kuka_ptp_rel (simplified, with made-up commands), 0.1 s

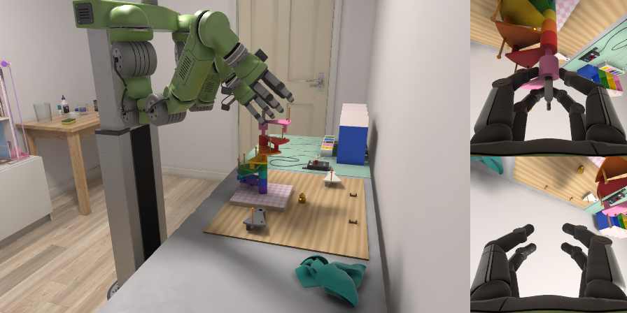R joints 27 0 88 54 92 -139 -71, 581 -286 1169, 61 36 -71, -50 86 0, 44, tips 18 -30 146, 18 30 146, -18 29 146, -18 -30 146. L joints -52 0 79 48 15 -146 24, 493 -74 1074, 58 30 -76, -44 90 1, 23, tips 18 19 145, 18 -20 146, -18 -4 146, -18 5 146. Torso joints 686. Base. Camera 761 -1157 1310, -32 89 -31, 94 33 -1

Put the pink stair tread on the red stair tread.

R: GRIP(44.0)
L: PTP_REL {A1 0.09, A2 0.08, A3 -0.22, A4 0.03, A5 -0.16, A6 0.28, A7 -0.19}
L: GRIP(8.2)
